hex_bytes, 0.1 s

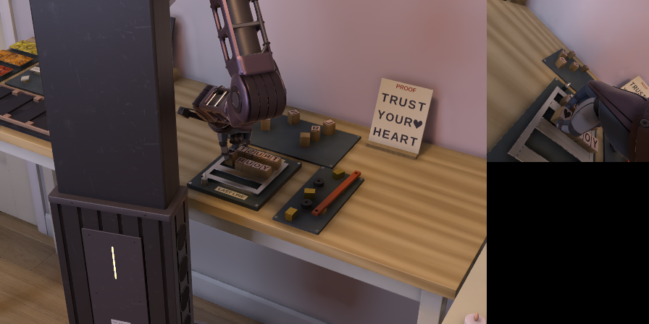R -34 982 1600, 0 100 0, 51 0 86, 10, tips 13 23 104, 13 53 105, 6 38 53, -8 35 47, -18 35 43. Base. Camera 1858, 0 53 85, 100 1 0

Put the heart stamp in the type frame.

7FA80381B800800800FFF800800800800800800800800800800800800800800800800800800
